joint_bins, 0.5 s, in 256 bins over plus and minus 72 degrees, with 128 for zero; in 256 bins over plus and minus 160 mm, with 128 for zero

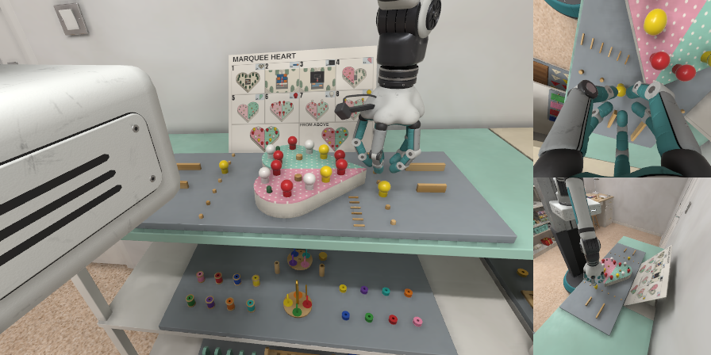R joints 20 51 94 0 35 -9, 590 -196 900, 0 0 -100, 98 -21 0, 32, tips 0 -24 146, 22 -7 146, 14 19 146, -14 20 146, -22 -7 146. Torso joints 799. Base. Camera 58 -228 1179, 75 42 -52, 45 -89 -8

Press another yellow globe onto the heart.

129 134 124 128 126 127 53 128 128 128 128 128 128 128 128 128 128 128 128 128 128 128 128 128 128 128
